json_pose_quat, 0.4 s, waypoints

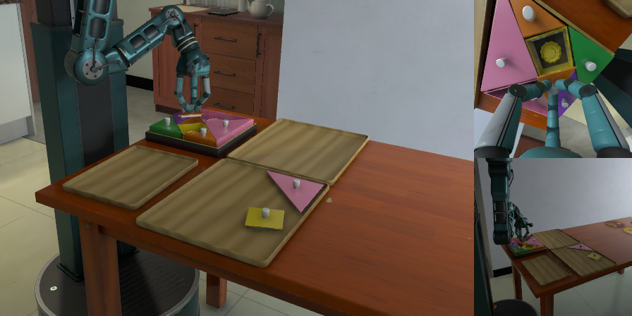R 182 162 92, 1 0 -100, -97 -24 -1, 9, tips 0 -11 152, 12 7 153, -12 7 152. Base. Camera 1177 -769 530, -61 69 -40, 74 67 4
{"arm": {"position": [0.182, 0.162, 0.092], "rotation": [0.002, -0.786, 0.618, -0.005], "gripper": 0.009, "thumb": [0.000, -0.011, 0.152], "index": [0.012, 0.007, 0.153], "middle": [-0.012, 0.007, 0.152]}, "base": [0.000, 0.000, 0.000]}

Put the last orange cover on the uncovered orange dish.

{"arm": {"position": [0.170, 0.171, 0.076], "rotation": [0.001, -0.790, 0.613, 0.000], "gripper": 0.000, "thumb": [0.000, 0.005, 0.143], "index": [-0.010, -0.006, 0.138], "middle": [0.009, -0.005, 0.139]}}
